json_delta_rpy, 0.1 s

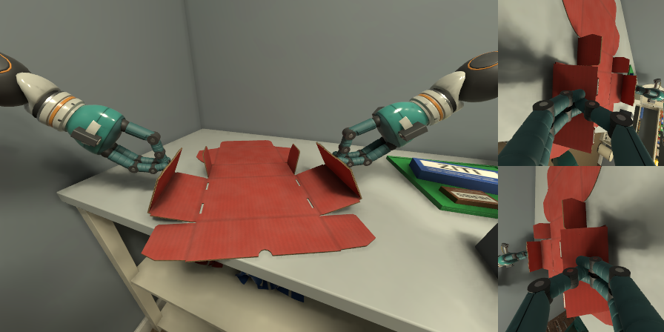R 539 -202 910, 17 73 -66, 4 -67 -74, 0, tips 0 2 138, 12 1 144, -12 1 144. L 516 183 908, 25 -71 -66, 6 -67 74, 0, tips 0 0 142, 12 -2 146, -12 -3 146. Base. Head 0 28. Camera 199 0 1064, 88 0 -47, 0 -100 0

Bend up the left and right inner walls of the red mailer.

{"right": {"thumb": {"thumb_x": 0.0, "thumb_y": -5.4, "thumb_z": 2.2}, "index": {"index_x": 0.0, "index_y": 5.2, "index_z": 2.2}, "middle": {"middle_x": 0.0, "middle_y": 5.2, "middle_z": 2.1}}, "left": {"position": {"x": -0.3, "y": 0.2, "z": 0.4}}}
